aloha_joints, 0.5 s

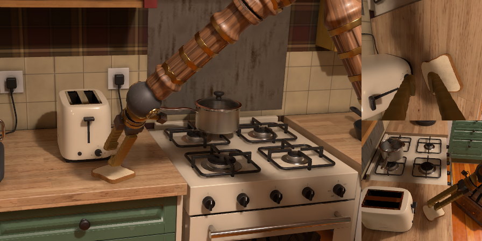R joints -13 23 111 -72 33 15, 937 37 75, 58 -39 -71, -59 39 -70, 30. Camera -18 1401 692, 45 -84 -29, -88 -48 3
[-0.222, 0.398, 1.945, -1.257, 0.572, 0.270, 0.22]

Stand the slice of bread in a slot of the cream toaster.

[-0.220, 0.411, 1.946, -1.289, 0.561, 0.306, 0.22]
